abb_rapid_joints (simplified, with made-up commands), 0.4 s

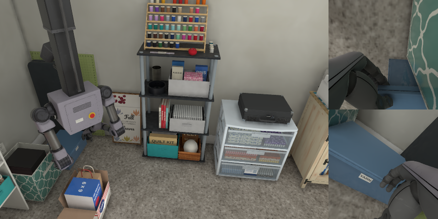R joints -17 7 89 -144 40 134, 359 -149 210, 4 2 -100, 88 48 5, 64, tips 15 7 124, 24 86 126, 5 86 126, -14 87 122, -36 86 110. L joints -24 -4 76 -144 26 -40, 311 92 155, 90 -28 -34, 38 12 91, 15, tips 15 -29 124, 21 -57 126, 5 -61 125, -11 -51 119, -29 -54 110. Torso joints 8. Base. Camera -1365 466 1679, 61 -57 -55, -67 -74 1
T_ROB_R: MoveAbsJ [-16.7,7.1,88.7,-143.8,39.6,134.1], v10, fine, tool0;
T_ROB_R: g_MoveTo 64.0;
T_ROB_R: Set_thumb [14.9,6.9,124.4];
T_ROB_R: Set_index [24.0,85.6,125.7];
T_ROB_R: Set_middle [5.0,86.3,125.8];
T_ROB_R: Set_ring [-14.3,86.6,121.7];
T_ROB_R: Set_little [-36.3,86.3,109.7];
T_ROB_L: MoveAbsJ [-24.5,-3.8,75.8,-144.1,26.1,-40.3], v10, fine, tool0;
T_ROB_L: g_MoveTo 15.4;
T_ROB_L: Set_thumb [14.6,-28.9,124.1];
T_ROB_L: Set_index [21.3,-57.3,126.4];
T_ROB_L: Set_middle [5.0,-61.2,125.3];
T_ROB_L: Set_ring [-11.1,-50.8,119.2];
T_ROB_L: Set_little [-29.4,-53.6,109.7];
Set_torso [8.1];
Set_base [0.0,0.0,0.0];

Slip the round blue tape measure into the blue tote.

T_ROB_R: MoveAbsJ [-16.8,7.0,88.8,-143.9,39.6,134.0], v10, fine, tool0;
T_ROB_R: g_MoveTo 63.8;
T_ROB_R: Set_thumb [15.2,7.4,124.4];
T_ROB_R: Set_index [24.1,85.8,125.7];
T_ROB_R: Set_middle [5.0,86.5,125.9];
T_ROB_R: Set_ring [-14.4,86.8,121.7];
T_ROB_R: Set_little [-36.4,85.9,109.8];
T_ROB_L: MoveAbsJ [-24.1,-3.9,74.0,-143.1,24.4,-41.9], v20, fine, tool0;
T_ROB_L: g_MoveTo 0.5;
T_ROB_L: Set_thumb [18.9,-62.0,110.1];
T_ROB_L: Set_index [19.3,-35.9,117.2];
T_ROB_L: Set_middle [5.0,-49.4,119.5];
T_ROB_L: Set_ring [-11.2,-50.5,119.5];
T_ROB_L: Set_little [-29.6,-53.5,109.8];
